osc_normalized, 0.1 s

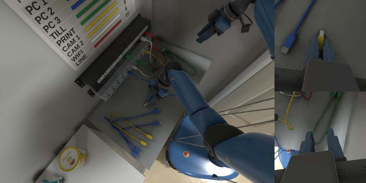R 383 -257 1016, 46 15 -87, 31 -95 0, 28. L 458 77 822, 22 56 -80, 93 -36 0, 11. Base. Camera 308 269 1464, 34 -29 -90, -81 -57 -13

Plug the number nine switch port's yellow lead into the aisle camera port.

[0.000, 0.000, 0.000, 0.000, 0.000, 0.000, 0.40, -0.017, -0.005, 0.051, -0.042, 0.028, -0.028, 1.00, 0.000, 0.000, 0.000]
